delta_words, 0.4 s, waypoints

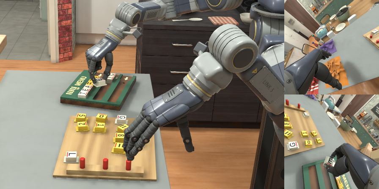R -112 617 1466, -2 100 -2, -81 -2 -58, 13, tips 15 27 124, 16 65 125, 7 45 62, -10 42 56, -22 41 51. L 58 468 786, 0 100 0, 99 0 14, 96, tips 15 12 123, 21 -106 124, 4 -106 125, -13 -107 122, -28 -104 102. Base. Camera 716, 2 41 91, 100 -5 0

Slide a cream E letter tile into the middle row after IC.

R right 20 down 5 away 116 cw 24 close 13t501513496i502488496m500500500r500501499l500501499 B500500500
